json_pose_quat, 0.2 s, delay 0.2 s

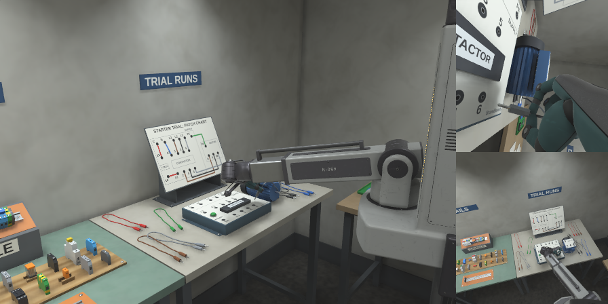R 551 -179 113, -68 -43 -60, 48 -87 9, 0, tips 18 40 103, 22 51 102, 7 33 70, -8 29 64, -17 30 57. Base. Camera 69 1204 667, 41 -88 -26, -91 -42 -1
{"arm": {"position": [0.551, -0.179, 0.113], "rotation": [0.149, 0.871, 0.201, -0.423], "gripper": 0.000, "thumb": [0.018, 0.040, 0.103], "index": [0.022, 0.051, 0.102], "middle": [0.007, 0.033, 0.070], "ring": [-0.008, 0.029, 0.064], "little": [-0.017, 0.030, 0.057]}, "base": [0.000, 0.000, 0.000]}

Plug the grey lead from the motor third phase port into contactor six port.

{"arm": {"position": [0.555, -0.175, 0.097], "rotation": [0.147, 0.872, 0.200, -0.422], "thumb": [0.019, 0.046, 0.100], "index": [0.021, 0.047, 0.099], "middle": [0.007, 0.032, 0.071], "ring": [-0.008, 0.029, 0.063], "little": [-0.016, 0.031, 0.057]}}
